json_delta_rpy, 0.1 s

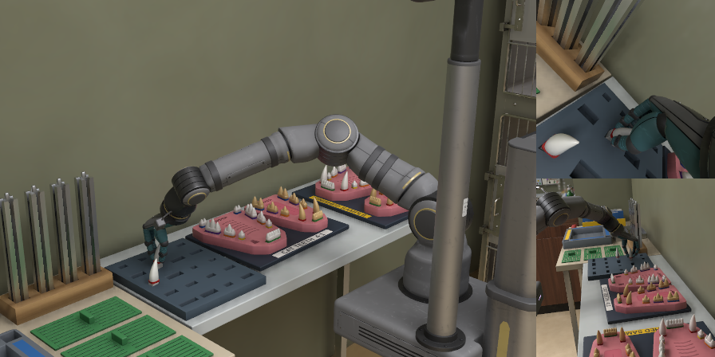R 551 336 847, 0 0 -100, 100 2 0, 10, tips 12 25 105, 18 47 107, 3 48 106. Base. Camera -744 1271 1605, 67 -66 -34, -70 -71 0

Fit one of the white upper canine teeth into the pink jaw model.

{"arm": {"position": {"x": -2.8, "y": -12.3, "z": 11.7}, "rotation": {"roll": -0.1, "pitch": 0.2, "yaw": 4.3}, "grip": 0.00}}
